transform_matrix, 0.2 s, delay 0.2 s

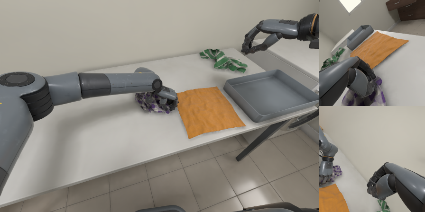R 568 -381 1107, 35 24 -91, 74 52 42, 0, tips 17 42 123, 24 54 124, 6 53 125, -13 52 121. L 573 -108 815, 1 1 -100, -8 100 0, 9, tips 17 -37 122, 25 -60 123, 6 -64 124, -14 -61 121. Base. Head -7 49. Camera 127 -9 1346, 66 -8 -75, -12 -99 0
right matrix: -0.576 0.738 0.352 0.568 0.817 0.525 0.238 -0.381 -0.009 0.425 -0.905 1.107; gripper: 0.000; thumb: 0.017 0.042 0.123; index: 0.024 0.054 0.124; middle: 0.006 0.053 0.125; ring: -0.013 0.052 0.121
left matrix: -0.996 -0.084 0.007 0.573 -0.084 0.996 0.005 -0.108 -0.008 0.005 -1.000 0.815; gripper: 0.009; thumb: 0.017 -0.037 0.122; index: 0.025 -0.060 0.123; middle: 0.006 -0.064 0.124; ring: -0.014 -0.061 0.121
base: 0.000 0.000 0.000
head: -0.119 0.849

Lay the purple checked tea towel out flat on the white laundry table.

right matrix: -0.576 0.738 0.351 0.569 0.817 0.524 0.238 -0.381 -0.008 0.424 -0.906 1.106; thumb: 0.018 0.043 0.122; index: 0.024 0.051 0.124; middle: 0.006 0.053 0.124
left matrix: -0.996 -0.084 0.003 0.572 -0.084 0.996 0.011 -0.107 -0.004 0.010 -1.000 0.810; gripper: 0.019; thumb: 0.016 -0.031 0.123; index: 0.025 -0.064 0.125; middle: 0.006 -0.064 0.125; ring: -0.014 -0.060 0.121
